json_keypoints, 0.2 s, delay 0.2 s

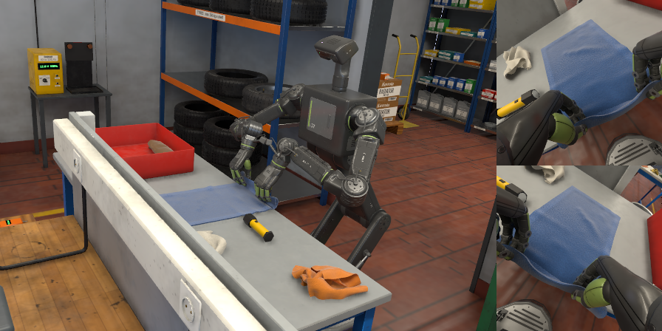R 396 -79 881, -26 18 -95, 96 0 -27, 2, tips 14 36 126, 20 54 126, 4 52 126, -13 47 122, -27 49 109. L 400 72 886, -28 -17 -94, -96 1 28, 4, tips 15 -37 124, 21 -56 125, 4 -56 125, -12 -52 122, -28 -53 109. Base. Camera 1439 1481 1670, -52 -78 -36, -84 53 8
{"right": {"points": [428.0, -100.4, 995.0, 385.4, -78.8, 884.3, 407.1, -78.9, 878.2], "thumb": [14.1, 35.6, 125.8], "index": [19.8, 53.6, 126.4], "middle": [3.7, 52.5, 125.6], "ring": [-12.8, 46.7, 121.7], "little": [-27.5, 48.6, 108.9]}, "left": {"points": [433.3, 92.6, 999.5, 388.7, 71.7, 889.4, 411.5, 71.5, 882.8], "thumb": [15.4, -37.2, 124.2], "index": [21.3, -56.2, 124.8], "middle": [4.5, -55.8, 124.6], "ring": [-12.2, -51.7, 121.7], "little": [-27.8, -53.2, 109.2]}, "base": [0.0, 0.0, 0.000]}

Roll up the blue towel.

{"right": {"points": [468.6, -100.3, 980.9, 399.2, -79.0, 884.8, 416.4, -79.1, 874.5], "thumb": [16.9, 60.1, 117.0], "index": [19.5, 38.9, 120.5], "middle": [4.3, 47.4, 123.3], "ring": [-12.7, 47.3, 121.6], "little": [-27.4, 48.5, 108.9]}, "left": {"points": [475.4, 91.1, 984.4, 404.5, 70.8, 889.3, 421.5, 70.7, 878.8], "thumb": [16.2, -44.5, 121.9], "index": [21.0, -54.3, 123.8], "middle": [4.5, -53.8, 123.9], "ring": [-12.2, -51.9, 121.5], "little": [-27.8, -53.1, 109.2]}, "base": [0.1, 0.0, 0.000]}
